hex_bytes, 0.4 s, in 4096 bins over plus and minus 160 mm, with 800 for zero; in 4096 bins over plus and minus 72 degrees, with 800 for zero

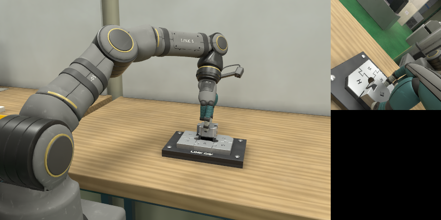R 110 276 721, 0 100 0, -31 0 -95, 22, tips 13 15 104, 13 61 105, 6 38 53. Base. Camera 341, 0 31 95, 100 0 0

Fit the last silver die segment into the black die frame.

7EE80D8627F97EA811EA2800800800800800800800800800800800800
